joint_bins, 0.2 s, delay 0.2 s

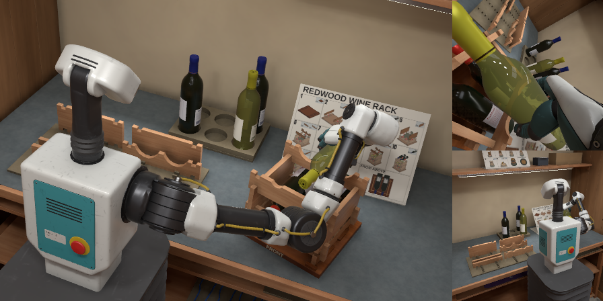R joints 52 51 82 81 -103 -70, 534 -467 267, 36 -8 -93, 29 96 3, 60, tips 15 8 124, 21 82 125, 4 85 125, -12 88 121, -27 87 109. Torso joints 326. Base. Camera -832 -539 1262, 76 22 -61, 34 -93 10

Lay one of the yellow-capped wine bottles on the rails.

128 128 128 128 128 128 119 128 128 128 128 128 128 128 128 128 128 128 128 128 128 128 128 128 128 128
